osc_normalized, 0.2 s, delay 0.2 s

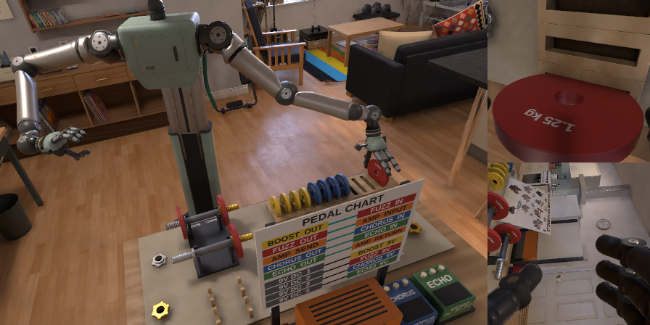R 441 -274 370, 18 98 4, -1 -3 100, 45, tips 0 -32 145, 23 31 146, 0 31 146, -23 31 147. L 326 863 88, 37 13 -92, -87 -30 -39, 126, tips 0 76 145, 23 -102 129, 0 -74 147, -23 -102 129. Base. Camera 1453 372 980, -81 -5 -59, -1 100 -8

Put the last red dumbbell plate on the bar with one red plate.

[0.000, 0.000, 0.000, 0.000, 0.000, 0.000, 0.28, 0.000, 0.000, 0.000, 0.000, 0.000, 0.000, 0.000, 0.000, 0.000, 0.000, 0.000, 0.000, 0.000, 0.000, 0.000, 0.000, 0.000, 0.000, -1.00, 0.000, 0.000, 0.000, 0.000, 0.000, 0.000, 0.000, 0.000, 0.000, 0.000, 0.000, 0.000, 0.000, 0.000, 0.000]
